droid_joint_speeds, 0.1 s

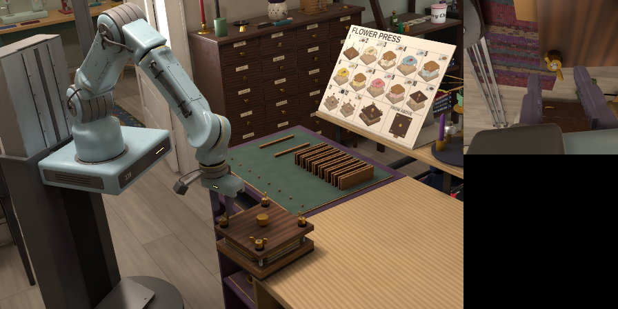R joints 29 46 9 93 -24 49 -100, 575 -219 125, -1 0 -100, 95 -30 -1, 34. Torso joints 569. Base. Camera 1143 -1207 788, -42 80 -42, 90 42 -10

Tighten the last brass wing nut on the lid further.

[-0.02, 0.20, -0.02, -0.05, 0.01, -0.17, 0.07, 0.53, -0.001, 0.000, 0.000, 0.00]
